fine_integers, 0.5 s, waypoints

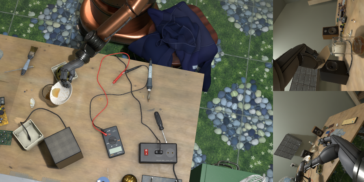R 424 -388 287, 71 69 14, 69 -66 -29, 81, tips 13 -10 103, 18 89 104, 3 90 105, -11 90 102. L 768 -105 134, 85 5 -53, -38 75 -54, 0, tips 16 -33 104, 17 -44 106, 6 -43 105, -10 -43 101. Camera 1259 172 1775, -30 1 -95, -18 98 6
42357,-38768,28723,-16214,-3856,-16561,8060,1253,-1033,10330,1775,8897,10428,330,8962,10529,-1055,8989,10218,76764,-10525,13426,-7829,20000,-3735,0,1636,-3283,10355,1695,-4399,10597,579,-4257,10490,-974,-4297,10116

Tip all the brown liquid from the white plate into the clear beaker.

42332,-38760,28736,-16212,-3859,-16564,8060,1251,-1032,10330,1776,8896,10428,329,8961,10529,-1056,8988,10219,76704,-10670,13738,-7407,19932,-3130,0,1769,-6518,8466,1575,-2032,9364,418,-3296,9949,-945,-4011,9975
